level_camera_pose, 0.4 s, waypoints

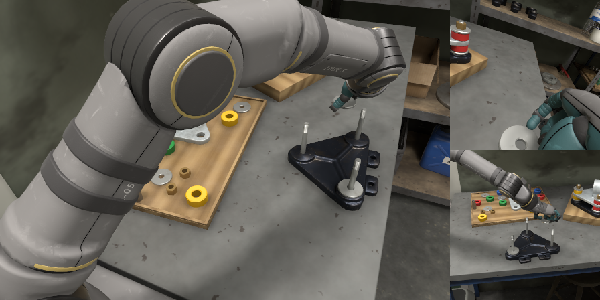R 208 403 568, -27 91 31, 75 0 66, 24, tips 13 14 91, 13 64 92, 5 38 54. Base. Camera 516, -4 67 74, 100 6 0
R552601392473591531575500566024t500500500i500500500m500500500 B500500500

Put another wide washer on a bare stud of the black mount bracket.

R562603391476591534581500558009t500505499i501494499
